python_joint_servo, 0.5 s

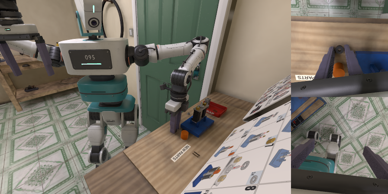R joints 132 44 -87 114 -48 105 -103, 304 -165 1158, 0 0 -100, 0 -100 0, 128. L joints 38 101 -51 130 88 -75 86, 289 411 869, 0 0 -100, -80 60 0, 27. Torso joints 342. Camera 784 307 1309, -88 -6 -48, -5 100 -2
right.servo_j([2.303, 0.767, -1.520, 1.994, -0.836, 1.830, -1.796])
right.gripper.move(0.128)
left.servo_j([0.663, 1.757, -0.898, 2.261, 1.542, -1.304, 1.495])
left.gripper.move(0.027)
torso.move(0.342)

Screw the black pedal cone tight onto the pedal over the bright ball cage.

left.servo_j([0.698, 1.798, -0.854, 2.268, 1.615, -1.351, 1.596])
left.gripper.move(0.000)
